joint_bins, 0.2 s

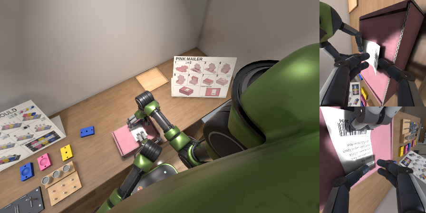R joints -9 -2 104 4 -101 -78, 451 -60 105, 3 69 -72, 3 72 69, 17, tips 0 -16 145, 12 18 147, -12 18 147. L joints -65 -9 109 -12 -94 63, 352 -71 108, 80 -1 -60, -60 1 -80, 18, tips 0 20 145, 12 -15 147, -12 -15 146. Torso joints 713. Base. Camera 88 -35 902, 42 -26 -87, -52 -85 0

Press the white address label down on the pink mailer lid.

128 128 128 128 128 128 67 128 127 128 128 128 128 128 128 128 131 128 132 135 122 124 41 128 128 128 128 128 128 128 128 128 128 128 128 128
